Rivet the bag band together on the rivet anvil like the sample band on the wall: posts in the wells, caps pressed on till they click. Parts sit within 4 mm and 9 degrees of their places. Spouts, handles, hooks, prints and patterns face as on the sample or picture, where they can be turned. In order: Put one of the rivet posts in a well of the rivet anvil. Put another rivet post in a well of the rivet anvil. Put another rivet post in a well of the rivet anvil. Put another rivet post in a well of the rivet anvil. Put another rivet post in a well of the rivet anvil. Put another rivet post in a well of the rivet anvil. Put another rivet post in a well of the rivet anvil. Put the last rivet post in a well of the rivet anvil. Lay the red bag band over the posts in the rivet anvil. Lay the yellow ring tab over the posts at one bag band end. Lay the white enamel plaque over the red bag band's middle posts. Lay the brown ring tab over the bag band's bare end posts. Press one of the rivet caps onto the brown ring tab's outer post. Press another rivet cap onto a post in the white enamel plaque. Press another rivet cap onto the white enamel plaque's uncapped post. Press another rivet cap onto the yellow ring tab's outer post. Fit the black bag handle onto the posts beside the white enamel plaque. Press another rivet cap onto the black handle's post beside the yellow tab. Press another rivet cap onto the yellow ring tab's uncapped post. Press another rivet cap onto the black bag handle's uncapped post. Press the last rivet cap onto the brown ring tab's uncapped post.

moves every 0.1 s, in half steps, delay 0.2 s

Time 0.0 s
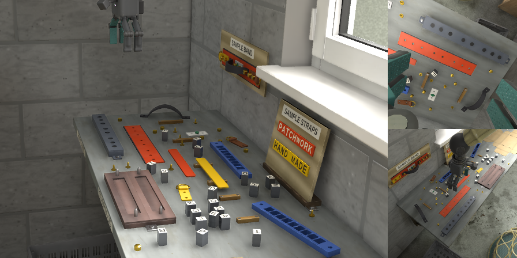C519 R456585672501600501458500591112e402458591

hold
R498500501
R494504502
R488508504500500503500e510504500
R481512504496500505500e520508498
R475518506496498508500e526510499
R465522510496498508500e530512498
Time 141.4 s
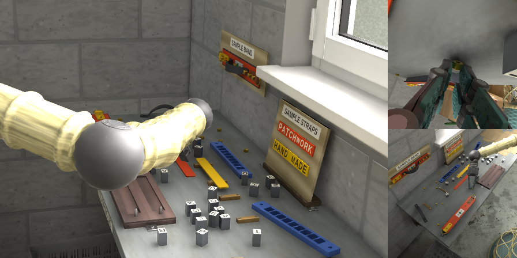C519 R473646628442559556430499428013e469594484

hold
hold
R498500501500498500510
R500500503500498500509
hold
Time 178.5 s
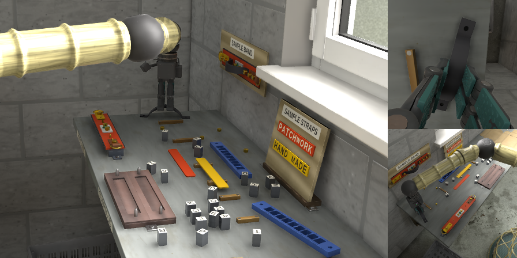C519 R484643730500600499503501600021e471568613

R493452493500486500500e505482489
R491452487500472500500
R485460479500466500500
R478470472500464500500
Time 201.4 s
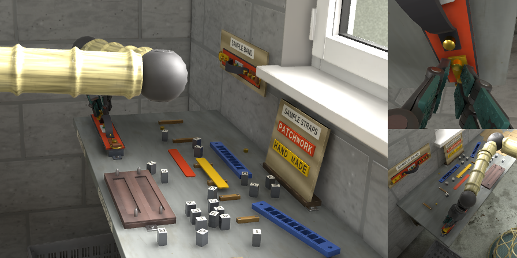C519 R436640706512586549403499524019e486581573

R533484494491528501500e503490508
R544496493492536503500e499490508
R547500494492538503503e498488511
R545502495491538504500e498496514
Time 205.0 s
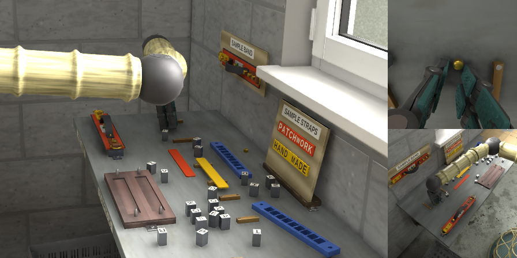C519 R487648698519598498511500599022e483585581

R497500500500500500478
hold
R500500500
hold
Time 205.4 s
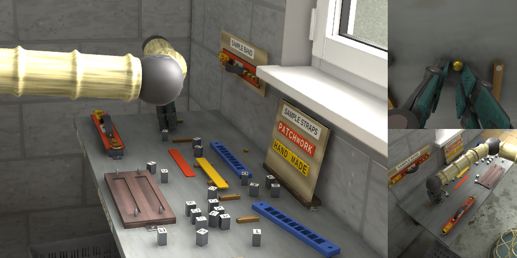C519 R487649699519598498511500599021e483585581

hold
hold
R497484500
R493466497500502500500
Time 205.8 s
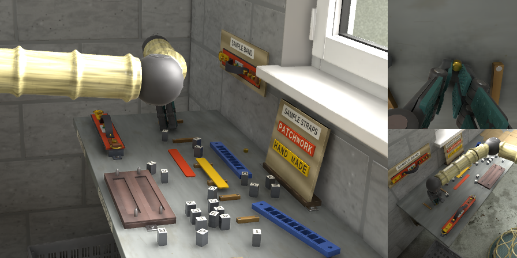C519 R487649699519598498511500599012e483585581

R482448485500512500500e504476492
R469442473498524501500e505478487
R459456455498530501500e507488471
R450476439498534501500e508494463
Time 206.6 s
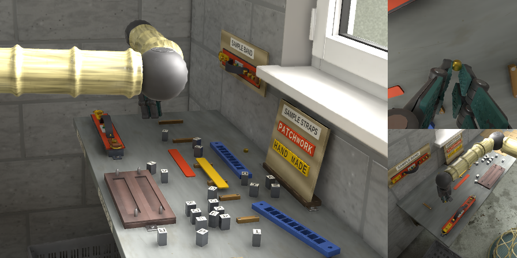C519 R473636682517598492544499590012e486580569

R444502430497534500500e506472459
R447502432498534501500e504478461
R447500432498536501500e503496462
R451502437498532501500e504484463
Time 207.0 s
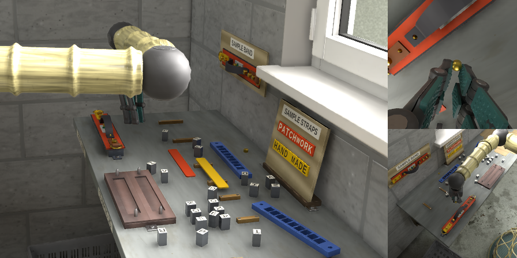C519 R461636667515598489565499576012e487576560

R461508451498524501500
R475508468498514501500e500474483
R489508484
R497502495498502501500
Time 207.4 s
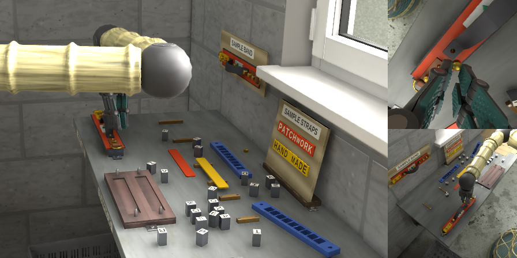C519 R453637657512598486577499564012e488574554

hold
hold
R495502506
R491504511
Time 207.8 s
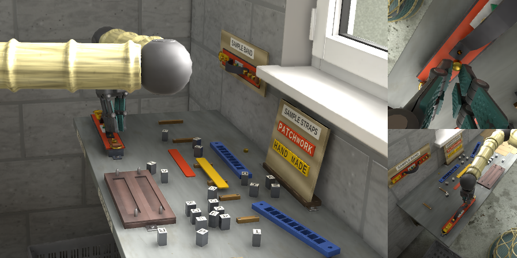C519 R452638656511598485578500562012e488571553

R491506511502500499500
R495508506
R497508502
R498510501
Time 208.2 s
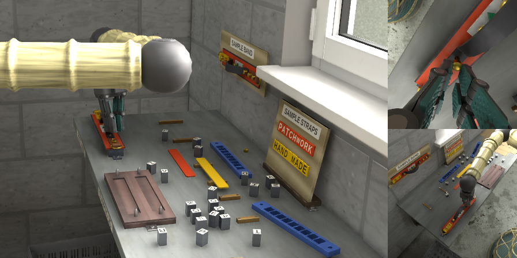C519 R450639658512598486578499562012e488572556

R498512501
R500514500
Re502512499
R500502500
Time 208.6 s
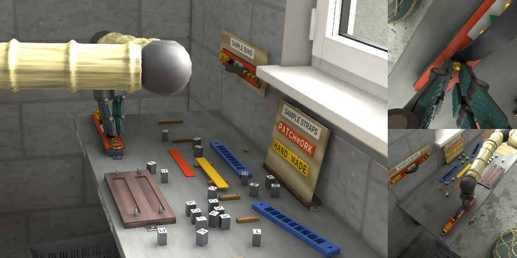C519 R450642658512598486578499562012e488573556

hold
hold
hold
hold
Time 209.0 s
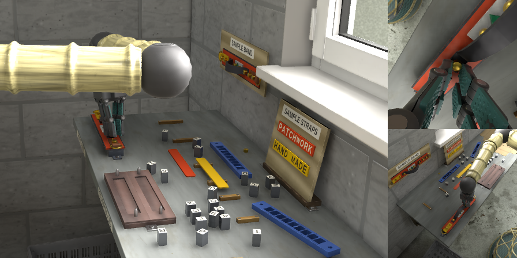C519 R450642658512598486578499562012e488574556

R500508500
R500512500
R500512500
hold
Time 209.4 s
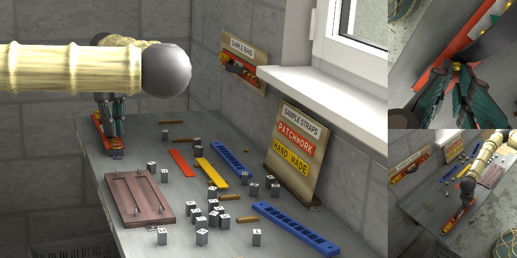C519 R450642658512598486578499562012e488574556

hold
R500506500
R500500500498500501510
R500500500498500501506
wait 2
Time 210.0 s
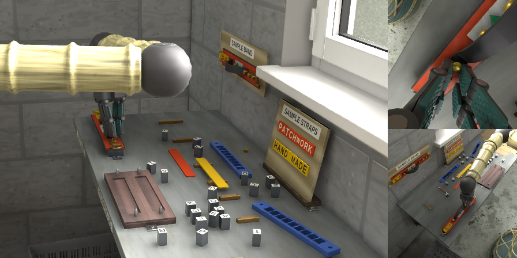C519 R450642658511598486578500562015e488574556

R500496500
R500480500
R507464500500498500500e502486496
R542468500499484498500e500482486
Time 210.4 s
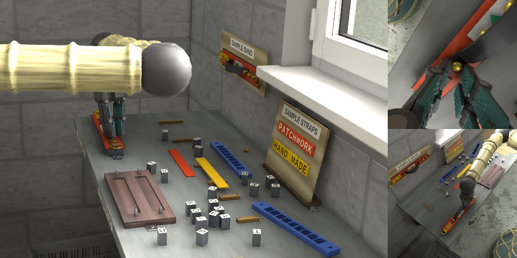C519 R450641658511598486578500562019e488572556

R579486498498472497503e501482473
R599496499498464497500e499486471
R602496499497462495500e501488473
R604498498497462495500e499490471
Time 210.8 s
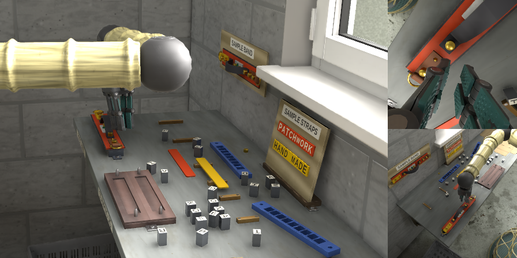C519 R462636658515598486569500573022e488569551

R607498499498462494500e499490471
R608500498498462494500e499496471
R608498500500462493500e499490474
R605502500500462493500e499498474
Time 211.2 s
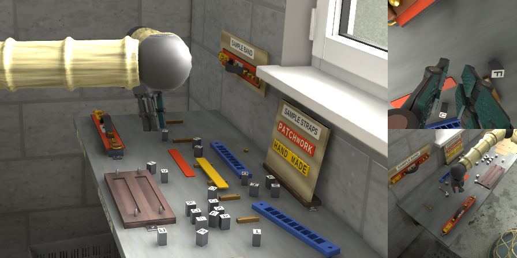C519 R482636657520597488548500588022e488568547

R607500499500462493500e499498481
R607498499501462494500e499500481
R605498500501462494500e499500484
R605500500501462492500e499500484
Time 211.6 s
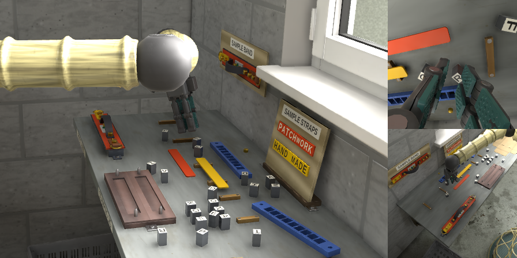C519 R508636657528596495518500598022e487567541

R606500502501462492500e499504488
R605504500503462493500e500512490
R598512500503464493500e500514493
R572522498504472495500e500516493
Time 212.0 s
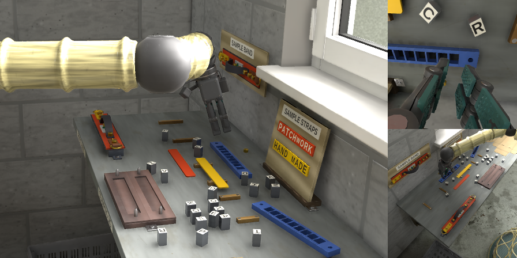C519 R531635656532595503490500600022e487568539

R544524501502482496500e500520497
R518514502
hold
R498502501
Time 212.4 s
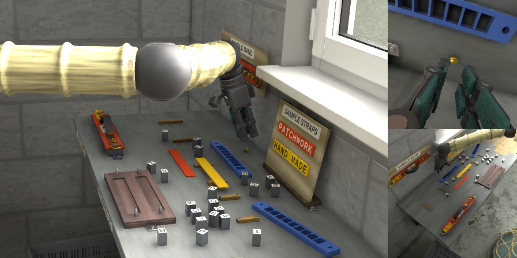C519 R544639656533594510473499596022e487571538

hold
hold
R501508502
R503516500
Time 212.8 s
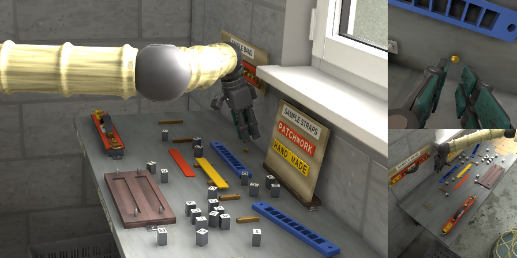C519 R545640656533594510473499596022e487571538

R504522499
R507522500
R508522501
R507522503
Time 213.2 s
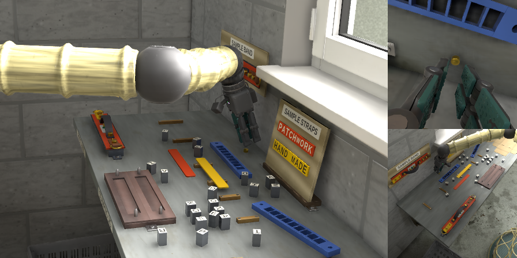C519 R546643656533594510473499596022e487572539

R504514502
R501506502
R501502502
R500500500500498500478
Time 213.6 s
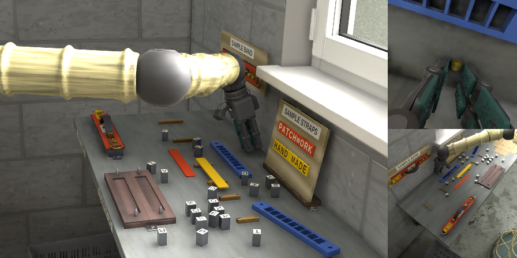C519 R547648656533594510473500596022e488574540

hold
hold
R498500501
hold
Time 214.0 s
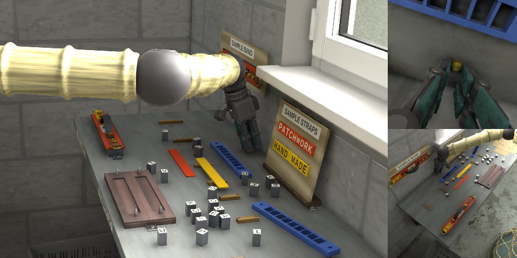C519 R548648656533594510472499596013e488574540

hold
hold
R496482501e499498496
R487464499e500490493
R463446496499496498500e498478480
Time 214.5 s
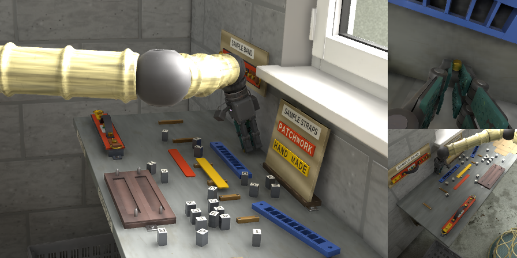C519 R547648656533594510472499596012e488574540

R439440494499490498500
R413456495498488501500
R400480497500488503500e495486469
R394496498498488501500e496496473
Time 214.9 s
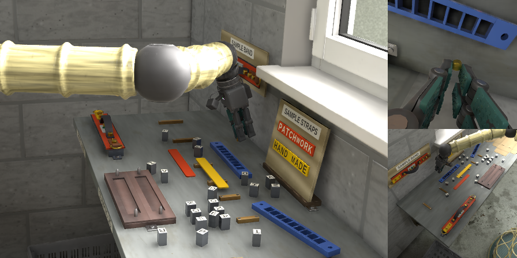C519 R540638656534593511469500595012e487569535

R391500498498486501500e497498478
R391500498500486503500e497496485
R391502501500488503500e498498487
R392502500498488501500e499498496
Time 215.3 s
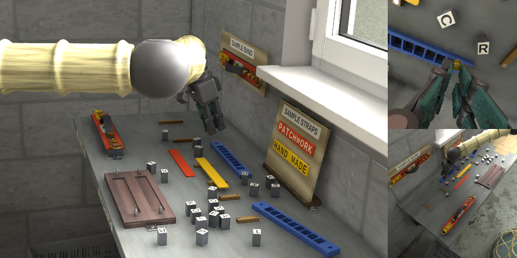C519 R515635655533593515459500591012e486567528

R392500500498486501500e500496493
R391502498500486503500e500498503
R391502498500488503500e501498504
R392500500500488500500e502500513
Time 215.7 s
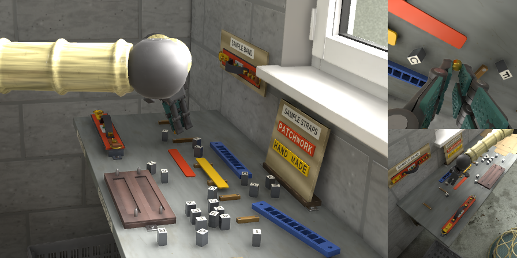C519 R495635655531593517451500587012e486566527

R391502501500486500500e503500518
R395502500498486501500e503498525
R402504500498488501500e503500529
R424506499500492503500e503502525
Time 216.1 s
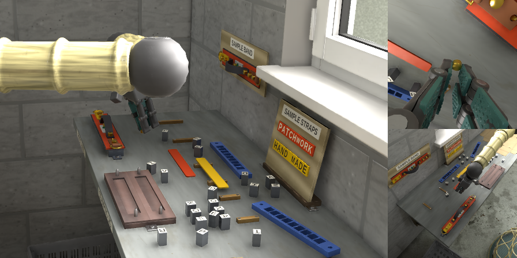C519 R471635655530593520443500582012e486566529

R450508501500494503500e503504518
R476508500
hold
hold
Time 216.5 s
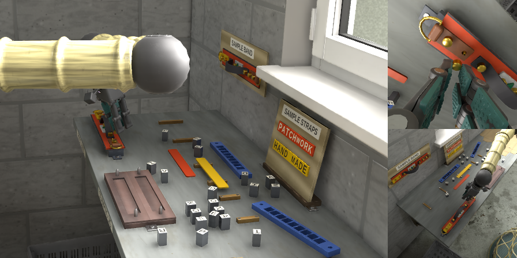C519 R454636655527594522438500578012e487566534

hold
R497502502
R495504503
R495508503502500499500
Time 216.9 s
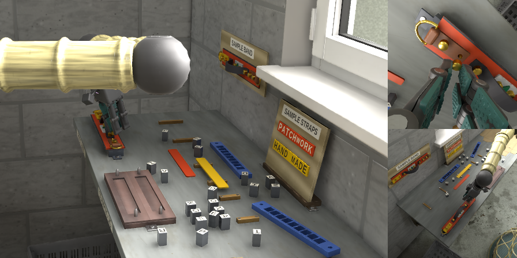C519 R453637655527594522437500578012e487566535

R496508501
R497508500
R498508501
R500512500
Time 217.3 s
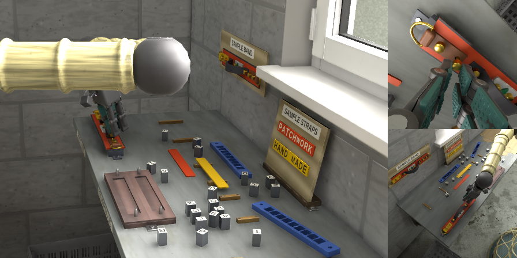C519 R453638655527594523437499578012e487567535

R500514500
R500510500
hold
hold
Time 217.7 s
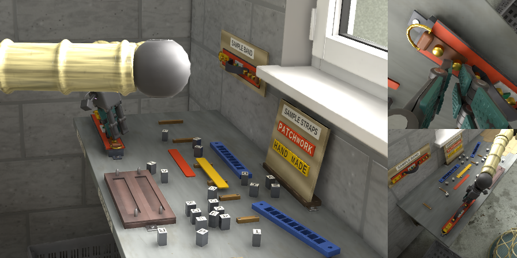C519 R453641655527593523437499578012e487568536

R500508500
R500512500
R500514500
hold
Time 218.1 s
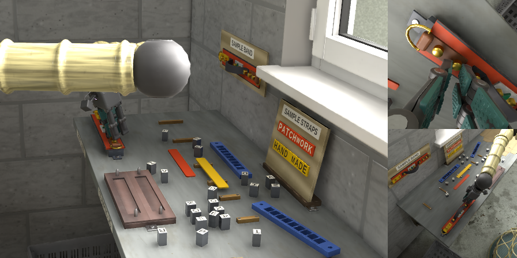C519 R453641655527593523437499578012e487568536

hold
R500506500e500510500
R500500500500500500510e501508494
R500498500500500500506
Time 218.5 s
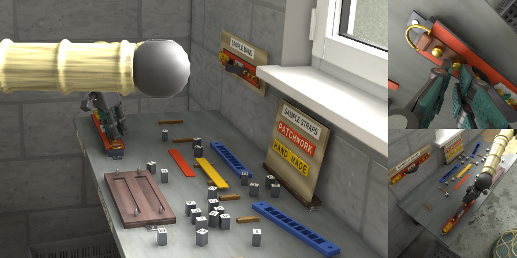C519 R453641655527594523437499578012e487568536

hold
hold
R500498500
R500482500
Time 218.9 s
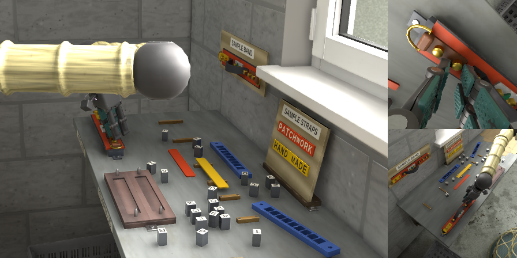C519 R453641655527594523437500578019e487569535

R496462501500500503500
R476438504492500510500e498464518
R457422508485500518540e500456534
R445414512482500520540e499448544
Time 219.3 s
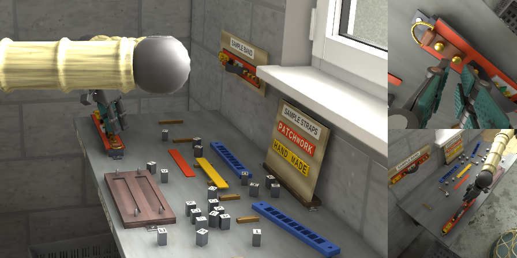C519 R452635655526594522438499578019e487566535

R443410513480500521540e497446551
R442410511480500524530e493448553
R445416512482500523500e495456545
R458436510487500516500e493466539
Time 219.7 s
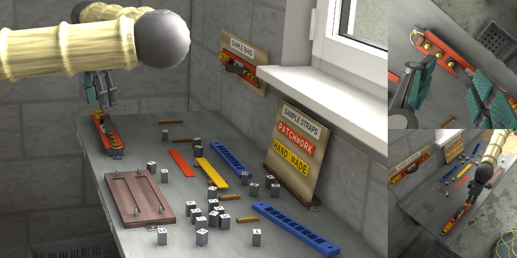C519 R439614658509599508438500578060e486553546

R471456508492500510500e495480528
R485478503496500505500
hold
hold
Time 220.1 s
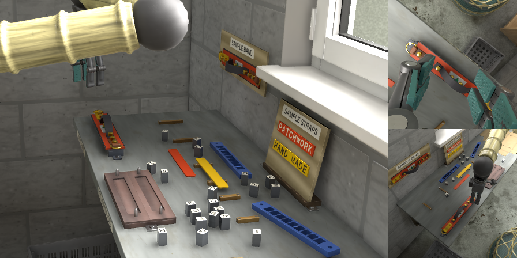C519 R432604659501600502438499578060e485548551

hold
hold
hold
hold
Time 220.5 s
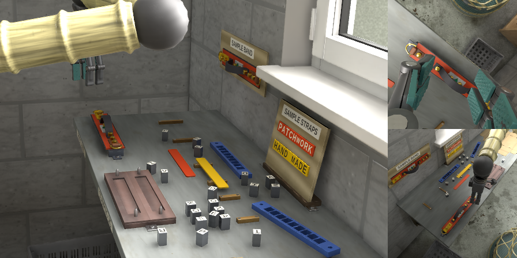C519 R432604659501600501438499578060e485548552

hold
hold
hold
hold
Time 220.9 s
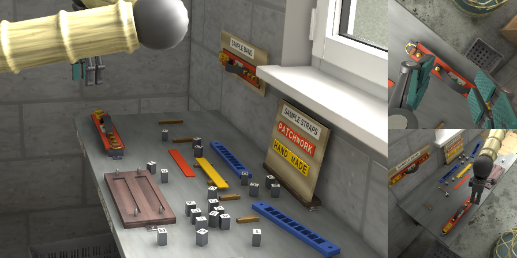C519 R432604659501600501438499578060e485548552

done
